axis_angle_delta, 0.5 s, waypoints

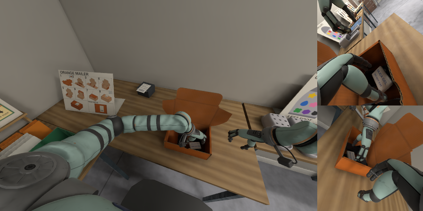R 420 -220 962, -1 0 -100, 47 88 0, 36, tips 13 15 104, 18 63 105, 3 64 105. L 410 -56 880, 0 0 -100, -38 93 0, 70, tips 13 2 105, 18 -80 106, 3 -81 105. Base. Camera 111 27 1426, 65 25 -71, 33 -94 -3

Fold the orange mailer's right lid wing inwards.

right position: 0.2 -0.1 0.1; rotation: 0.81 0.30 -0.49 2.0; gripper: 3.9; thumb: 0.0 -0.3 0.0; index: 0.0 0.3 0.0; middle: 0.0 0.3 0.0
left position: 0.0 0.3 0.7; rotation: 0.02 0.23 0.97 0.8; gripper: 6.8; thumb: 0.0 -0.2 0.0; index: 0.0 0.1 0.0; middle: 0.0 0.2 0.0
base: 0.0 0.0 0.0
